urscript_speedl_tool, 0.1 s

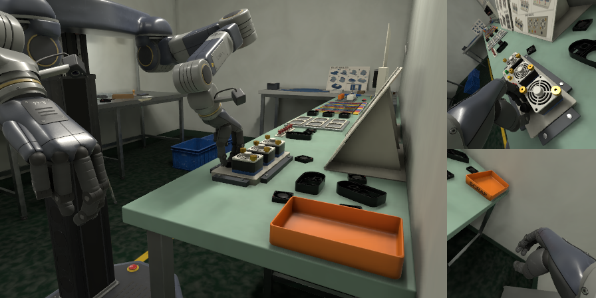R -181 171 352, 0 100 0, 88 0 -47, 17, tips 15 30 125, 24 63 125, 7 63 125, -10 40 66, -21 39 60. L 15 231 762, 0 100 -1, -60 0 -80, 25, tips 15 -27 124, 24 -67 126, 6 -67 126, -9 -40 63, -21 -40 57. Base. Camera 267, 0 26 97, 100 0 0

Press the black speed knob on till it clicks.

speedl(in_tool([0.000, 0.000, 0.000, 0.00, 0.00, 0.00]), a=5) # right
rq_move(209) # right
set_thumb([0.000, 0.000, 0.000]) # right
set_index([0.000, 0.000, 0.000]) # right
set_middle([0.000, 0.000, 0.000]) # right
set_ring([0.000, 0.000, 0.000]) # right
set_little([0.000, 0.000, 0.000]) # right
speedl(in_tool([0.001, 0.000, -0.109, 0.00, 0.00, 0.00]), a=5) # left
rq_move(189) # left
set_thumb([0.000, 0.000, 0.000]) # left
set_index([-0.010, 0.001, -0.010]) # left
set_middle([0.000, 0.000, 0.000]) # left
set_ring([0.000, 0.000, 0.000]) # left
set_little([-0.002, 0.001, 0.017]) # left
set_base([0.000, 0.000, 0.00])
